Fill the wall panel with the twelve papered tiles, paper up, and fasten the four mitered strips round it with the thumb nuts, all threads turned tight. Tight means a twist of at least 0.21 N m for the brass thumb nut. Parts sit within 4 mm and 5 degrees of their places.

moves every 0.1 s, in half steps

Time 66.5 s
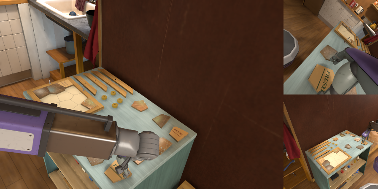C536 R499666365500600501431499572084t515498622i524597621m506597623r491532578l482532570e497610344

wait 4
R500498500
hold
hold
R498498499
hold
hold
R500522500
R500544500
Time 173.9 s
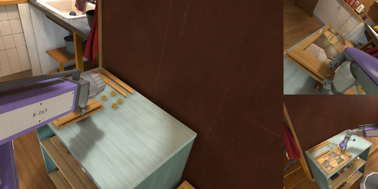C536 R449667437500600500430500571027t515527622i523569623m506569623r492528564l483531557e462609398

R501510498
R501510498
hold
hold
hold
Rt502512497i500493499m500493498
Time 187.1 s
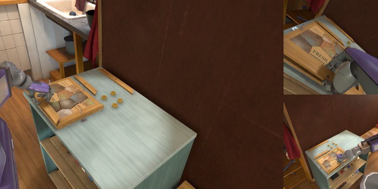C536 R403666447500600500575500567027t515524622i524566623m507567623r492528564l483531557e392608403

hold
hold
R501500498
R501502498
R501506498
R503506499
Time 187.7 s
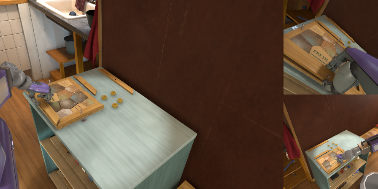C536 R403667447500600500575500567027t515524622i524566623m507567623r492528564l483531557e392609403

R503508499500498500500
R501506498
R500506500500498500500
R500506500500498500500
R501506498
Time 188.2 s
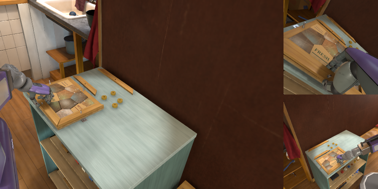C536 R403669447500600500574500568027t515524622i524566623m507567623r492528564l483531557e392610403

hold
hold
hold
Rt502509498i499494499m500496499r500500499
Rt499500500i500501500m500501500r500500499
Rt500499500r499500500
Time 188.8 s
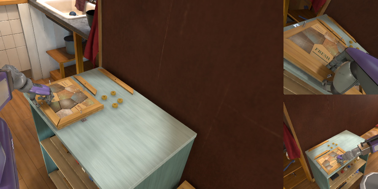C536 R403670447500600500573500568029t515523622i525567623m507568623r492528564l483531557e392611403

Rm500501500r499500500
Rt500499500i500501500m500501500r500500499
Rr500500499
Rt500495500i500505500m500505500r500500501l500500501
Ri500507500m500506500r500501505l499501504
Rt500497500i499506500r500501506l500500506
Rt500501500i499503500r499503507l500500510
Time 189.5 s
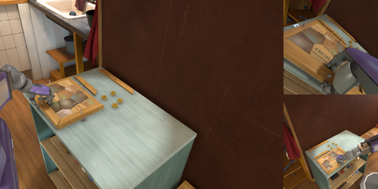C536 R403670447500600500573500568041t515518622i524574623m507574623r492529568l482532560e392611403

Rr499502509l500501507
Rr499501503
Rr500501503l500501502
Rr500500502l500501502
hold
Rr500500502l500500503
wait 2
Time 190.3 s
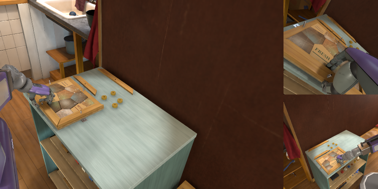C536 R403670447500600500573500568040t515520622i524575623m507575623r492531578l482532570e392611403

R502464501
R503434499
R501442498
R501476498
hold
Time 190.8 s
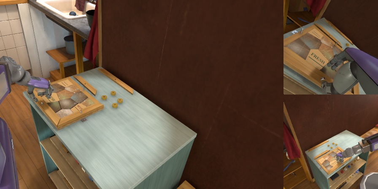C536 R403661447500600500573500568040t515520622i524575623m507575623r492531578l482532570e392603402

hold
hold
B499503500
B497512500
B494524500
B491536500
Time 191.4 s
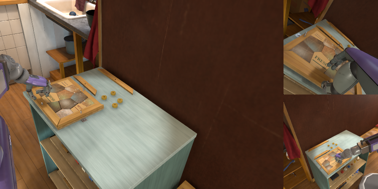C536 R398661452500600500573500568040t515520622i524575623m507575623r492531578l482532570e389604406

B488544500
B487548500
B487548500
B488545500
B490537500
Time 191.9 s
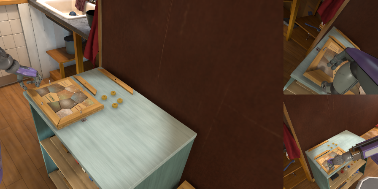C536 R380661469500600500573500568040t515520622i524575623m507575623r492531578l482532570e371604423

B493527500
B497514500
hold
hold
hold
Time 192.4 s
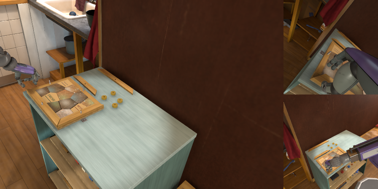C536 R377660473500600500573500568040t515520622i524575623m507575623r492531578l482532570e366603428

hold
hold
hold
hold
R519490506t500499500i500501500m500501500
R540482517t500496500i500504500m500504500
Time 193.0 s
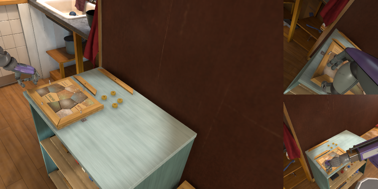C536 R377660473500600500573500568040t515520622i524575623m507575623r492531578l482532570e367603428

R569484532t500492500i500508500m500508500
R591492541t500489500i500510500m500510500
R608498548t500488500i500511500m500511500
R613498551i500508499m500508499
R619498553501498498500
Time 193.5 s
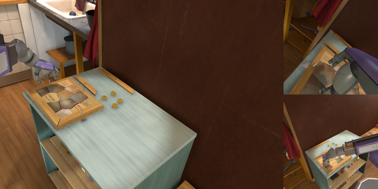C536 R399658484500600500573501568067t515507622i524588623m507588623r492531578l482532570e385602438

R619498553
R619500553
R617498552
R619498553
R619498553
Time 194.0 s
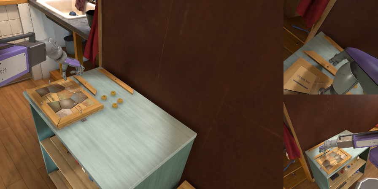C536 R429658498500600499573500569070t515505622i524590623m507590622r492531578l482532570e409602451

R617498552
R617498552502498501500
R619498553
R617498552
R611498550501500498500
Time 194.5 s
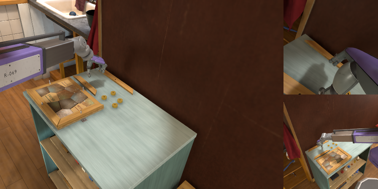C536 R457659511499600500572501569070t515505622i524590623m507590622r492531578l482532570e434603465

R606502548
R586514537
R566526528
R542534518
R524534510
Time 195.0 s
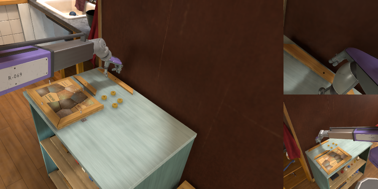C536 R477663520499600499572501570070t515505622i524590623m507590622r492531578l482532570e451607475

R508522501
hold
hold
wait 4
R499496497
hold
